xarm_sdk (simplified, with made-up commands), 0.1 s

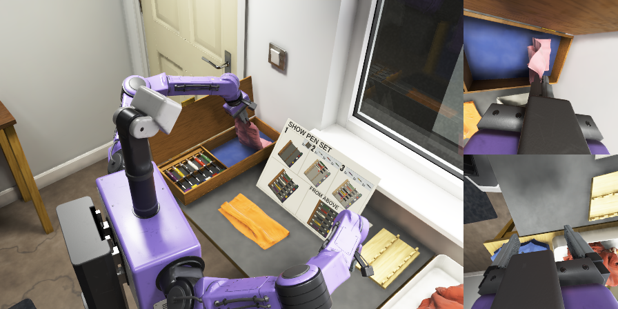R 496 -256 170, 0 0 -100, 97 23 0, 92. L 596 502 171, 39 9 -92, 89 21 40, 4. Base. Camera -117 -810 1309, 34 67 -66, 89 -45 0
right.set_servo_cartesian([495.8, -256.0, 169.9, -179.9, 0.2, 103.0])
right.set_gripper_position(835)
left.set_servo_cartesian([596.3, 502.0, 170.9, 156.3, -0.2, 103.1])
left.set_gripper_position(36)
base.move(0.0, 0.0, 0.0)

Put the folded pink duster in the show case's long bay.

right.set_servo_cartesian([496.0, -256.0, 169.6, -179.9, 0.2, 103.0])
left.set_servo_cartesian([547.9, 490.4, 121.4, 161.7, 0.0, 103.1])
left.set_gripper_position(0)
